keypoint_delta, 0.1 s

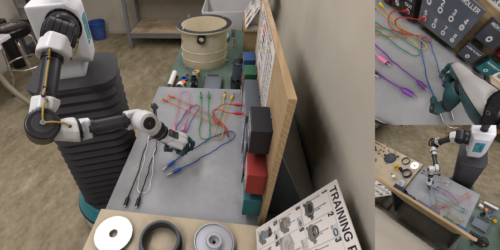R -69 751 738, 0 99 14, 100 0 -1, 36, tips 15 11 112, 15 82 113, 7 43 74, -10 40 66, -22 39 60. Base. Camera 1583, -3 64 77, 100 5 0

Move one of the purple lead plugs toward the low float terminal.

R500501501496500501505500501t499501499i500500500m500500500r500500500l500500500 B500500500
